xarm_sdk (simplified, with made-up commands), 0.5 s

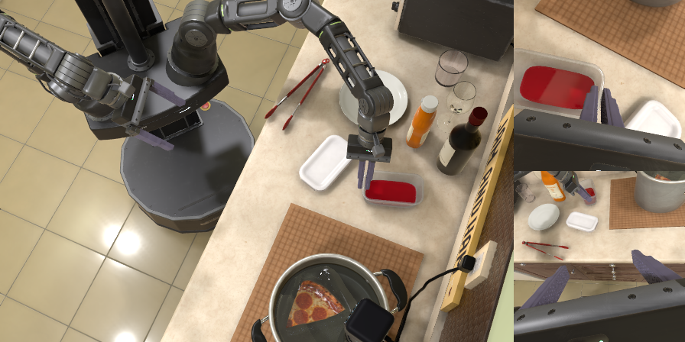R 397 14 306, 38 55 -74, 82 -58 0, 110. L 662 413 57, 40 -25 -88, -55 -84 -1, 8. Camera 1089 29 1491, -38 9 -92, 42 91 -8
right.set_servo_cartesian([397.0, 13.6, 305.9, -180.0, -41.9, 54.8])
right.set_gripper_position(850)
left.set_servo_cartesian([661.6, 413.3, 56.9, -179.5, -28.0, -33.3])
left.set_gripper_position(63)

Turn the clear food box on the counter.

right.set_servo_cartesian([397.1, 13.7, 305.9, -180.0, -41.9, 54.8])
left.set_servo_cartesian([646.8, 415.4, 56.3, -179.9, -28.2, -45.8])
left.set_gripper_position(41)
